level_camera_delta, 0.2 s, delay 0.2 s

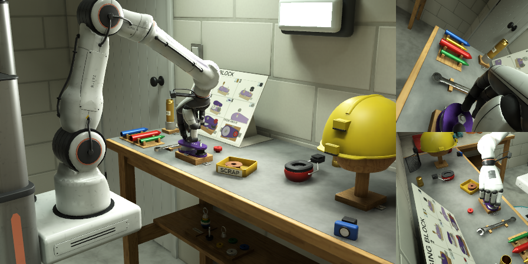R -40 475 1619, 1 100 1, -37 0 93, 14, tips 25 42 155, 24 91 157, 9 62 105, -14 57 94, -30 56 84. Base. Camera 533, 0 26 96, 100 1 0

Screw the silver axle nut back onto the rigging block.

R499502501499409502500t500500500i500500499m500500500r500500500l500500500 B500500500
